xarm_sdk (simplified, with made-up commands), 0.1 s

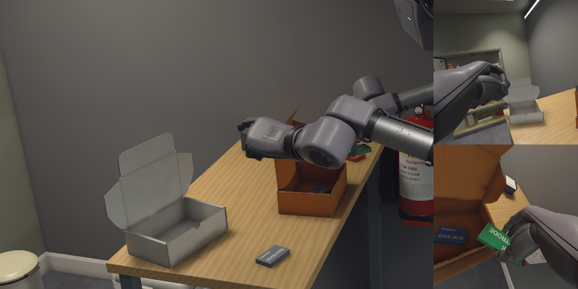R 181 -381 976, 0 0 -100, 41 -91 0, 38, tips 15 17 125, 22 70 126, 5 70 125, -13 69 122, -32 64 109. L 398 175 1202, 26 -69 -68, -78 26 -57, 0, tips 32 -78 94, 27 -111 121, 5 -40 64, -11 -37 59, -27 -36 54. Base. Camera 330 1408 1665, 12 -93 -34, -99 -9 -11
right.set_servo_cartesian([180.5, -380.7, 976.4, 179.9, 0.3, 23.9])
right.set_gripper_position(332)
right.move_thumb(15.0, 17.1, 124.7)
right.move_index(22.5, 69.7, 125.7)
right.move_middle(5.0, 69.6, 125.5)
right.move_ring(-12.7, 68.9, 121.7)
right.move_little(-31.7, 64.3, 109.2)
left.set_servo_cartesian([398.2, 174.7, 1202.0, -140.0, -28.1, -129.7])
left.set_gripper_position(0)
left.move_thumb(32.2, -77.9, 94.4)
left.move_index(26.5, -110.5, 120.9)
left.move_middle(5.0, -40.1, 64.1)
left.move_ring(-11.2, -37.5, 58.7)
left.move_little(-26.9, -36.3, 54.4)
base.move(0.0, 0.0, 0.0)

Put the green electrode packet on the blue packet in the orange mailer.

right.set_servo_cartesian([185.0, -381.0, 976.9, 179.9, 0.2, 24.7])
right.set_gripper_position(200)
right.move_thumb(15.8, 30.7, 122.7)
right.move_index(21.5, 62.8, 124.4)
right.move_middle(5.0, 66.4, 124.6)
right.move_ring(-12.7, 66.9, 121.4)
right.move_little(-31.9, 64.2, 109.2)
left.set_servo_cartesian([399.8, 172.9, 1202.3, -139.9, -28.1, -129.8])
left.move_thumb(32.5, -78.0, 94.7)
left.move_index(26.6, -110.6, 120.9)
left.move_middle(5.0, -39.7, 64.1)
left.move_ring(-11.0, -37.5, 58.6)
left.move_little(-26.6, -36.5, 54.7)
base.move(1.1, -1.4, -0.1)
